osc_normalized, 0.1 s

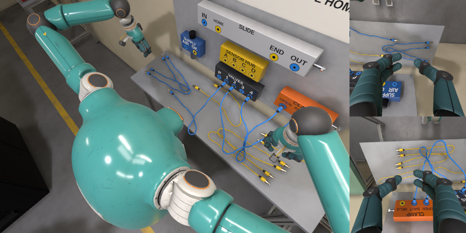R 341 -330 1053, 12 0 -99, -2 100 0, 24, tips 0 -21 145, 12 20 146, -12 20 147. L 336 391 1061, 14 0 -99, -1 100 0, 25, tips 0 22 145, 12 -21 146, -12 -21 146. Base. Camera 12 -302 1675, 25 44 -86, 73 -67 -13

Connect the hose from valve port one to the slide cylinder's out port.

[0.000, 0.000, 0.000, 0.000, 0.000, 0.000, 0.61, 0.000, 0.000, 0.000, 0.000, 0.000, 0.000, 0.000, 0.000, 0.000, 0.000, 0.000, 0.000, 0.000, 0.000, 0.000, 0.59, 0.000, 0.000, 0.000, 0.000, 0.000, 0.000, 0.000, 0.000, 0.000, -0.001, 0.070, 0.003]
